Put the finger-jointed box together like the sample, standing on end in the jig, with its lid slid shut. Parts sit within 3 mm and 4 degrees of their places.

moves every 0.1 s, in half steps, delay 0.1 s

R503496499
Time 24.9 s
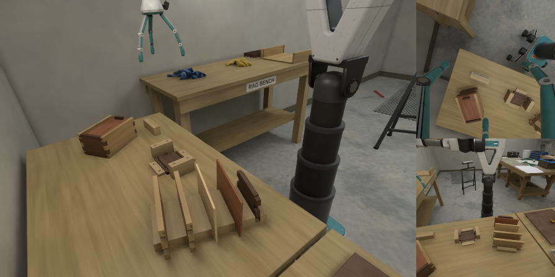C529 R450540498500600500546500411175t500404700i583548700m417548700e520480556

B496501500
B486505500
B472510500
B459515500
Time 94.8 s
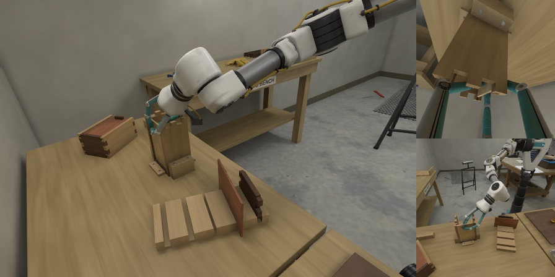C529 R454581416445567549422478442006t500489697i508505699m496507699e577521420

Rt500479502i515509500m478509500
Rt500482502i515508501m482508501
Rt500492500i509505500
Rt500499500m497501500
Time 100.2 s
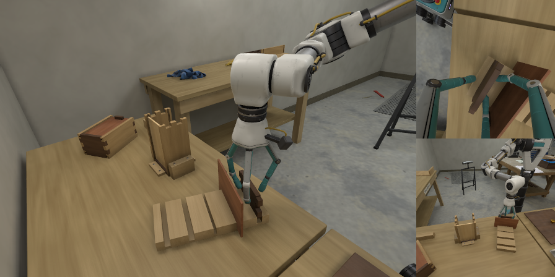C529 R522605364500600500403500475049t500469699i527515700m473516699e586529430

hold
Rt500513501i489493500m512493500
hold
Rt500514501
Rt500516499
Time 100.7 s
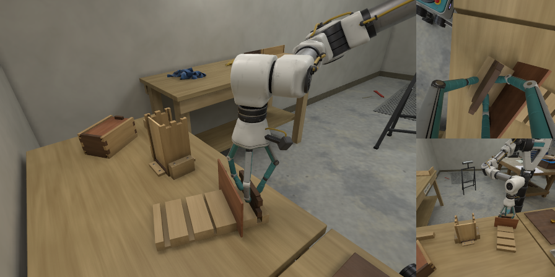C529 R522605364500600500403500475026t500481700i517510700m483510699e586529430

Rt500514498
Rt500512498i498499500m501499501
Rt500516495i497497499m501497500
Rt500521493i496495498m501494500
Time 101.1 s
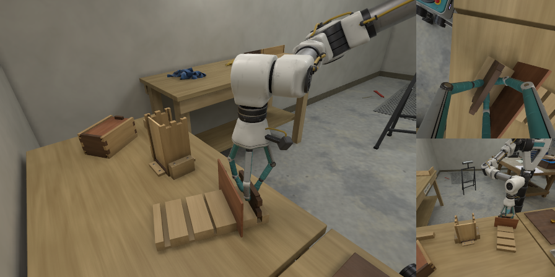C529 R522605364500600500403500475020t500490700i516511700m484512700e586529430

Rt500523492i496492498m501491499
Rt500524490i495488497m501488498
Rt500525489i495485497m502484497
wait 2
R501478498
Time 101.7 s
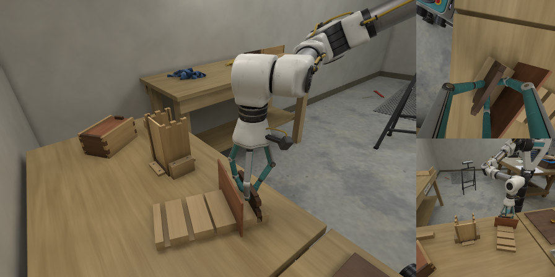C529 R522605364500600500403500475018t500493700i515512700m484512700e586529430

R501458498499498502500
R502426501497496514500
R502406505493494525500e516464557
R499392515490492535500t500505498i500493499m501494498
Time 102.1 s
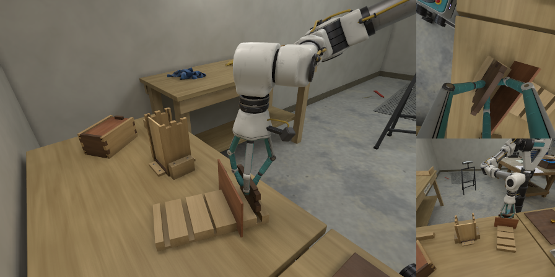C529 R521596364494600499404494473018t500494700i515513700m484512700e587526434

R494390521488490540500t500507497i500489498m502490497
R485394531486490544500t500509496i499486497m502487496
R476398538486488546500t500515494i499484496m502485496
R468404548484488545500t500521492i498485496m502485497
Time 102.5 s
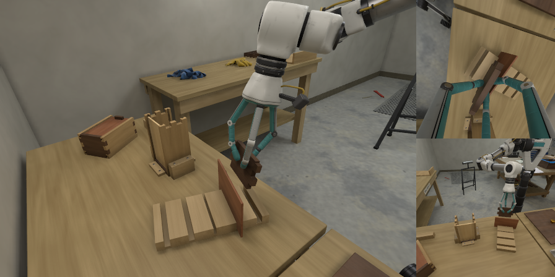C529 R517579368471595490410470470018t500489700i516508699m485509699e594519448

R459412555484488545500t500526489i497486496m502485498
R454422562484488545500
R446432568482488544500
R442440573482488544500t500509498i499501501m500499500
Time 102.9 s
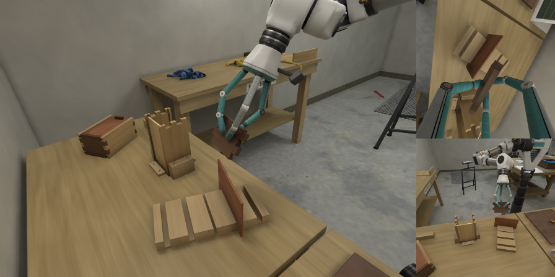C529 R508565378449584479423445468018t500490700i516508699m485509699e604510462

R439448576480488544500t500514497i498501502
R434458578480490544500t500519495i497500502
R430464581480490544500t500522493i497495501m501494500
R428474580480490544500t500522490i497488498m502489499
